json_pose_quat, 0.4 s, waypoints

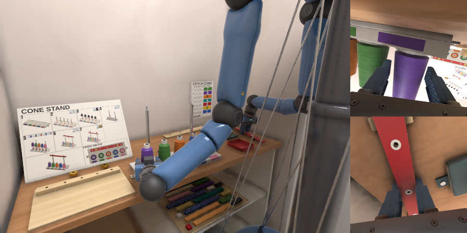R 417 -286 17, 25 -7 -97, 25 97 0, 28. L 299 440 65, 93 -33 -16, 34 94 0, 64. Base. Camera -329 697 424, 83 -51 -25, -52 -85 0
{"right": {"position": [0.417, -0.286, 0.017], "rotation": [0.130, 0.127, 0.983, -0.016], "gripper": 0.028}, "left": {"position": [0.299, 0.440, 0.065], "rotation": [0.639, 0.130, 0.750, -0.112], "gripper": 0.064}, "base": [0.000, 0.000, 0.000]}

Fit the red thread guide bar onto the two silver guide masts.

{"right": {"position": [0.416, -0.285, 0.031], "rotation": [0.131, 0.127, 0.983, -0.017], "gripper": 0.000}, "left": {"position": [0.289, 0.444, 0.067], "rotation": [0.638, 0.130, 0.751, -0.112]}}
